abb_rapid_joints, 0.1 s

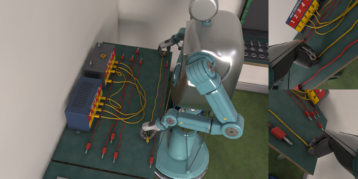R joints -44 24 24 116 35 -38 -12, 224 -440 796, 0 -12 -99, 100 0 0, 7, tips 16 36 124, 24 58 125, 6 58 126. L joints -42 14 -1 129 -7 -47 14, 226 277 796, 0 12 -99, -100 1 0, 7, tips 15 -35 124, 24 -56 126, 7 -58 125. Torso joints 385. Base. Camera 181 1093 2048, 11 -67 -73, -98 -19 3
T_ROB_R: MoveAbsJ [-43.9,24.1,23.7,115.8,34.6,-38.1,-11.7], vmax, fine, tool0;
T_ROB_R: g_MoveTo 6.8;
T_ROB_R: Set_thumb [15.5,36.2,124.2];
T_ROB_R: Set_index [23.7,57.8,125.3];
T_ROB_R: Set_middle [5.9,58.4,125.5];
T_ROB_L: MoveAbsJ [-42.0,13.7,-1.4,128.6,-6.5,-46.6,13.9], vmax, fine, tool0;
T_ROB_L: g_MoveTo 6.9;
T_ROB_L: Set_thumb [15.3,-35.5,124.2];
T_ROB_L: Set_index [23.6,-56.5,125.7];
T_ROB_L: Set_middle [6.9,-58.2,125.3];
Set_torso [384.7];
Set_base [0.0,0.0,0.0];

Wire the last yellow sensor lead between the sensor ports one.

T_ROB_R: MoveAbsJ [-45.8,27.0,24.9,118.4,37.3,-39.1,-11.9], vmax, fine, tool0;
T_ROB_R: g_MoveTo 0.0;
T_ROB_R: Set_thumb [16.9,49.4,120.1];
T_ROB_R: Set_index [22.6,51.8,123.3];
T_ROB_R: Set_middle [5.5,51.7,122.5];
T_ROB_L: MoveAbsJ [-42.7,16.6,-1.5,130.8,-4.6,-47.5,12.7], vmax, fine, tool0;
T_ROB_L: g_MoveTo 0.0;
T_ROB_L: Set_thumb [16.4,-47.8,120.0];
T_ROB_L: Set_index [21.9,-49.6,122.6];
T_ROB_L: Set_middle [5.8,-52.1,122.2];
Set_base [0.2,0.0,0.0];
